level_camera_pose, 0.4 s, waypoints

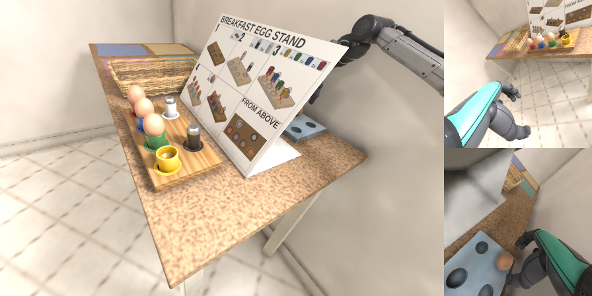R 287 216 556, 12 99 7, -54 1 84, 62, tips 15 9 124, 24 85 125, 6 85 125, -10 40 66, -22 39 60. L -421 119 21, 1 100 1, -5 1 -100, 62, tips 15 -8 124, 24 -85 126, 6 -85 125, -10 -41 66, -22 -39 59. Base. Head -18 20. Camera 1107, 7 65 76, 99 -11 0
R572554389512599507446501584062t500500500i500500500m500500500r500500500l500500500 L395530255501600501495501400062t500500500i500500500m500500500r500500500l500500500 B500500500 E500500

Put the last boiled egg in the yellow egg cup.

R571566389512599507446501584062
